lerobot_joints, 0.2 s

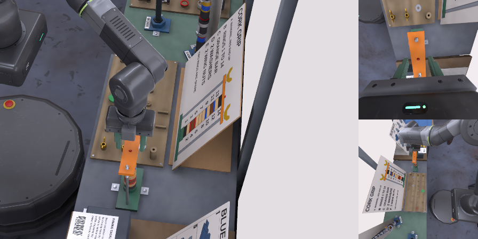R joints 30 51 61 0 68 55, 563 -371 204, 1 -1 -100, 100 9 1, 48. Torso joints 485. Base. Camera 753 -1185 1402, -6 61 -79, 98 18 7
{"j1.pos": 30.3, "j2.pos": 50.6, "j3.pos": 61.1, "j4.pos": -0.2, "j5.pos": 67.7, "j6.pos": 54.7, "grip.pos": 43, "t1.pos": 485.5, "forward.pos": 0.0, "left.pos": 0.0, "turn_left.pos": 0.0}

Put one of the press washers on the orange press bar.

{"j1.pos": 27.1, "j2.pos": 46.7, "j3.pos": 65.6, "j4.pos": -0.3, "j5.pos": 67.2, "j6.pos": 57.9, "grip.pos": 29, "t1.pos": 485.4, "forward.pos": 0.2, "left.pos": 0.1, "turn_left.pos": 0.0}
